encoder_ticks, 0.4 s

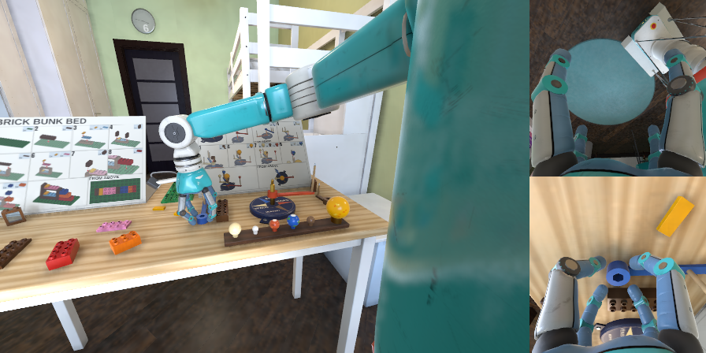R joints 69 56 -75 81 82 -82 126, 522 -359 20, -4 -10 -99, 7 -99 10, 42, tips 0 -28 123, 28 0 123, 0 28 123, -28 0 123. L joints 106 76 -66 130 -57 94 -10, 306 201 321, -1 1 -100, 0 -100 -1, 126, tips 0 73 123, 73 0 123, 0 -73 123, -73 0 123. Torso joints 366. Base. Head -55 17. Camera 132 -94 264, 55 -78 -30, -82 -58 -1
2835,2690,1196,2969,2976,1120,3479,42,0,-28,123,28,0,123,0,28,123,-28,0,123,3253,2916,1300,3530,1401,3117,1934,126,0,73,123,73,0,123,0,-73,123,-73,0,123,366,0,0,2048,1426,2240

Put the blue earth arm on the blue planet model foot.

2829,2686,1195,2963,2971,1127,3477,39,0,-25,123,25,0,123,0,25,123,-25,0,123,3253,2916,1300,3530,1401,3117,1934,126,0,73,123,73,0,123,0,-73,123,-73,0,123,366,0,0,2048,1428,2240
